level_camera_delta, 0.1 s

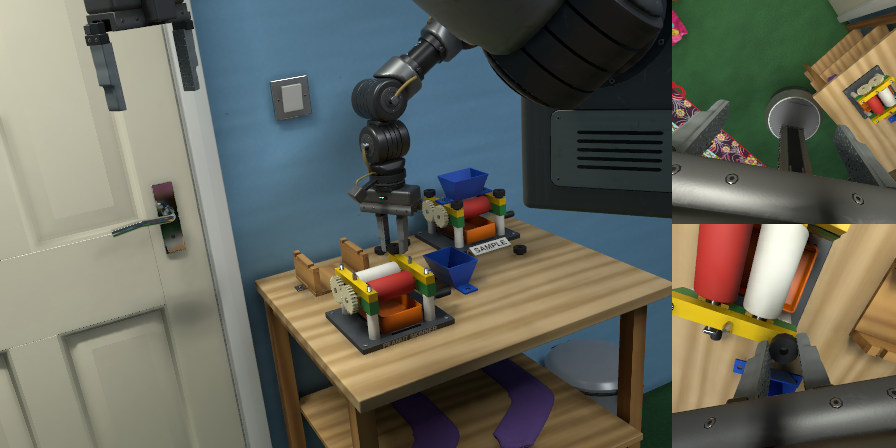R 58 489 1189, 0 100 0, -84 0 54, 28. L -229 93 791, 0 100 0, 53 0 85, 110. Base. Camera 611, -4 34 94, 99 12 0

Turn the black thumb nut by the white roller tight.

R500500500500562500491 L500500500 B500500500
